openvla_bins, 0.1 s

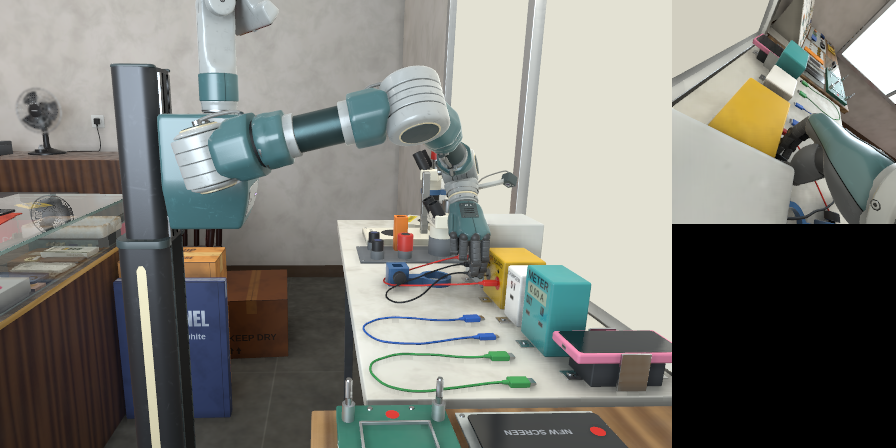R 280 93 964, 3 97 22, -5 23 -97, 5, tips 14 35 124, 23 56 126, 6 54 125, -10 43 56, -22 42 51. Base. Camera 358, 1 -97 -22

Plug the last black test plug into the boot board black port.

121 126 123 128 128 128 0 128 128 128 128 128 128 128 128 128 128 128 128 128 128 128 128 128 128
